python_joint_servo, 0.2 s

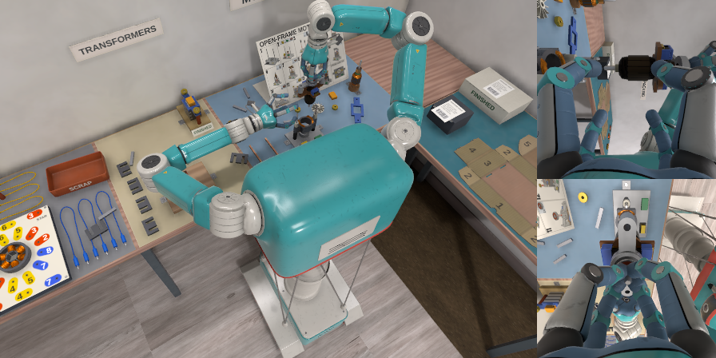R joints 114 63 -73 106 -58 99 113, 389 -178 306, 0 1 -100, -75 66 1, 0, tips 0 -6 122, 8 0 120, 0 7 122, -6 0 121. L joints 68 40 -70 116 32 -3 -94, 385 -97 200, 8 -100 -2, 71 4 71, 70, tips 0 41 123, 41 0 123, 0 -41 123, -42 0 123. Torso joints 366. Base. Camera -368 390 1128, 47 -26 -84, -46 -89 1
right.servo_j([1.996, 1.098, -1.274, 1.850, -1.017, 1.729, 1.968])
right.gripper.move(0.000)
right.move_thumb(0.000, -0.006, 0.122)
right.move_index(0.008, 0.000, 0.120)
right.move_middle(0.000, 0.007, 0.122)
right.move_ring(-0.006, 0.000, 0.121)
left.servo_j([1.182, 0.703, -1.218, 2.033, 0.567, -0.052, -1.644])
left.gripper.move(0.070)
left.move_thumb(0.000, 0.041, 0.123)
left.move_index(0.041, 0.000, 0.123)
left.move_middle(0.000, -0.041, 0.123)
left.move_ring(-0.042, 0.000, 0.123)
torso.move(0.366)
base.move(0.000, 0.000, 0.000)

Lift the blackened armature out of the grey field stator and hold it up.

right.servo_j([1.998, 1.097, -1.273, 1.847, -1.015, 1.732, 1.968])
right.move_thumb(0.001, 0.023, 0.095)
right.move_index(-0.028, -0.002, 0.082)
right.move_middle(0.002, -0.028, 0.087)
right.move_ring(0.029, -0.003, 0.086)
left.servo_j([1.182, 0.650, -1.216, 2.001, 0.553, -0.067, -1.648])
left.move_thumb(0.000, 0.042, 0.123)
left.move_middle(0.000, -0.042, 0.123)
left.move_ring(-0.041, 0.000, 0.123)
base.move(0.000, 0.000, 0.001)
